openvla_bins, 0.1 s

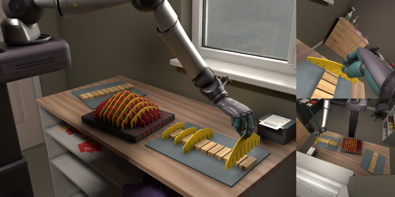R 321 121 1049, 22 96 19, 67 0 -74, 0, tips 15 40 124, 24 53 126, 6 54 125, -10 40 59, -21 39 53. Base. Camera 632, -4 -93 -37

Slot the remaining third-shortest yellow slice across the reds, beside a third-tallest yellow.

116 116 135 128 127 128 1 128 128 128 128 128 128 128 128 128 128 128 127 128 128 128 128 128 128
